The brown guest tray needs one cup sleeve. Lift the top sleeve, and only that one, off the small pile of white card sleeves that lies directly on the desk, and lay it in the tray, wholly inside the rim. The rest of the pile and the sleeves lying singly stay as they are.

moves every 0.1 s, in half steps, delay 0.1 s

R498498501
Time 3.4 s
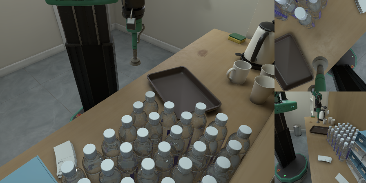C542 R500608404500600500400500498040e463480443

R487500491
R469506473
R448512452
R432518435
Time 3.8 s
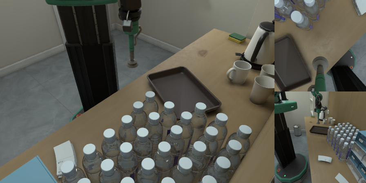C542 R496609400500600500400500498040e462481442

R424522428
R423528426
R424532428
R424534428
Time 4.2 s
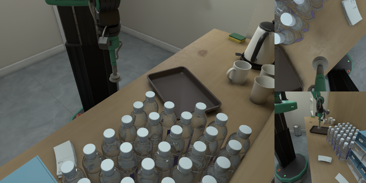C542 R481615385501600500400501498040e456485432

R426536429
R426540429
R426544433
R429548434
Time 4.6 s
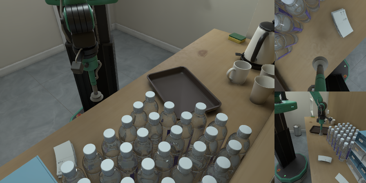C542 R465623369501600501400501498040e449495422

R432552435
R432554437
R433558439
R437562441
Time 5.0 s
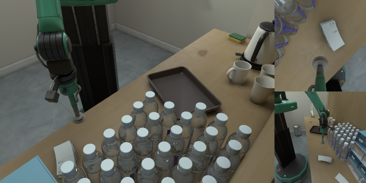C542 R449636354500600501400500498040e440513410

R441566446
R449564453
R461554465498500501500
R474540477
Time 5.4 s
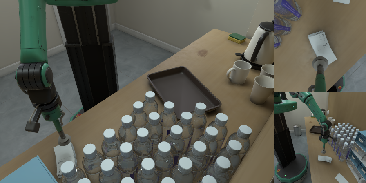C542 R440648344500600501400500498040e435528406

R485524487
hold
hold
R499498503
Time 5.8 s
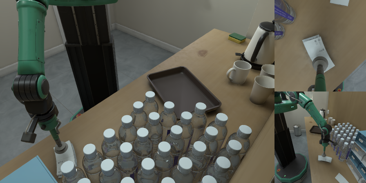C542 R437653341500600500400500498040e433537405

hold
R501512502
R505530502
R506544504
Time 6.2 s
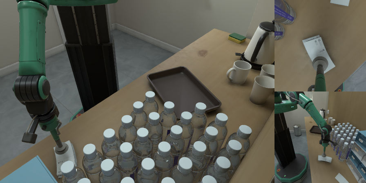C542 R437655341500600500400500498040e433538405

R503544501
R500536500
R498526501500500500460
R498516501
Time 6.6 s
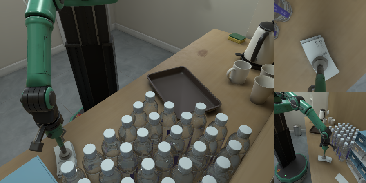C542 R438664341500600500400500498040e433548406

R499508503
hold
R499502503
hold
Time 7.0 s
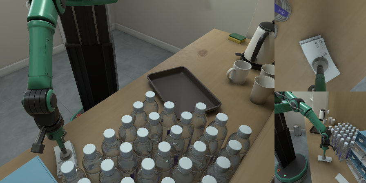C542 R438665341500600500400500498000e433552407

hold
R499488503
R501470506
R508448516
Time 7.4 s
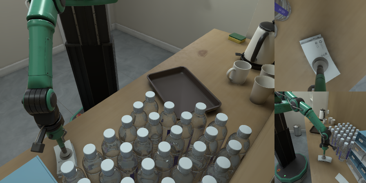C542 R439664342500600500400500498000e434551407

R517436536
R533436560
R547446575
R559458583
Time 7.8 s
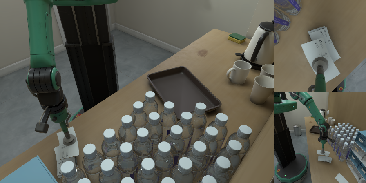C542 R444652351500600500400500498000e436530407

R565468582
R572478581
R574484578
R577488574
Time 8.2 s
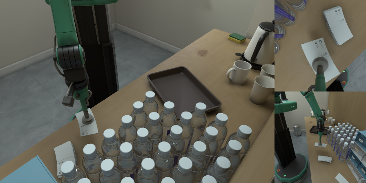C542 R459646368499600500400499498000e445515413

R578490571
R582492570499500498500
R584496569
R586498565
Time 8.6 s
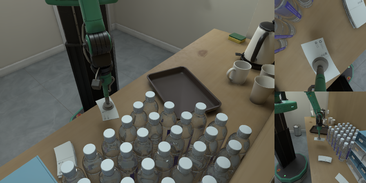C542 R476644383499600499400499498000e456508420

R587498563
R588498560
R589500557
R590502555
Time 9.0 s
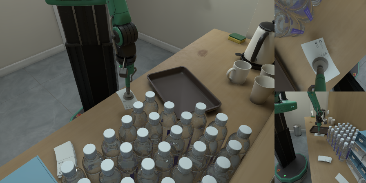C542 R495644396499600499400499498000e468507428

R592504554
R594506553
R596506548
R597508545
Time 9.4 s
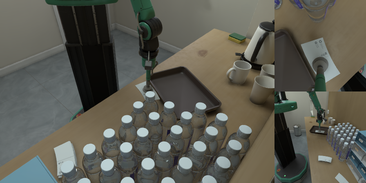C542 R515645408500600499400500498000e479510435

R598510542
R599514541
R598516538
R591522532e548552522
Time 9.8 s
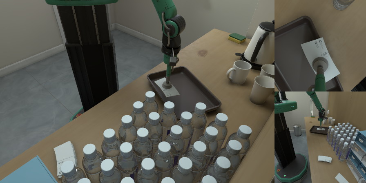C542 R537648417499600500400499498000e490518443

R581526526
R560530518
R536528511
R514516507
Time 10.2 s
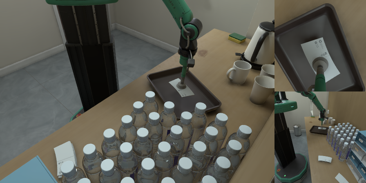C542 R552654422499600500400499498000e498531447

R504504503
R500498500499500498500
hold
hold
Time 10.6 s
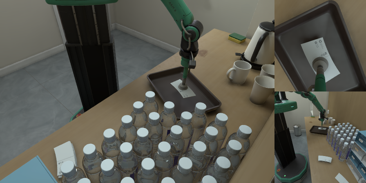C542 R553655423500600500400500498000e498534448

hold
hold
R496498497
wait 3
R496524502
